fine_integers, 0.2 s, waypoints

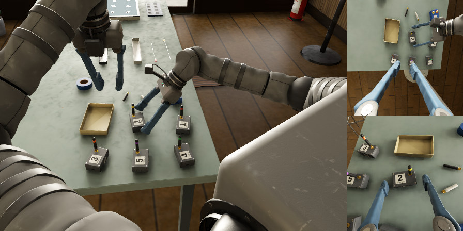R 637 -80 27, 22 59 -78, 94 -35 0, 102. L 565 50 262, 10 -12 -99, -61 -80 3, 30. Camera 3 275 677, 60 -45 -66, -59 -81 3
63749,-7984,2735,-21831,-15100,-7713,10200,56491,4961,26184,28964,-9734,2013,3000

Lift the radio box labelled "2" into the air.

63797,-7863,2520,-21826,-15115,-7741,10200,56823,4131,25761,28211,-12937,1227,3000
